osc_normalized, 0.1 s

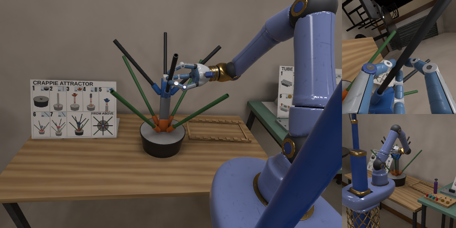R 453 266 426, -5 99 -11, 78 10 61, 21, tips 0 -15 147, 17 11 147, -17 10 147. Base. Camera -218 419 704, 82 -20 -53, -19 -98 8

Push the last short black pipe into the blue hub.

[0.005, -0.002, -0.010, 0.000, 0.000, 0.000, 0.91, 0.000, 0.000, 0.000, 0.000, 0.000, 0.000, 0.000, 0.000, 0.000, 0.000, 0.000, 0.000]
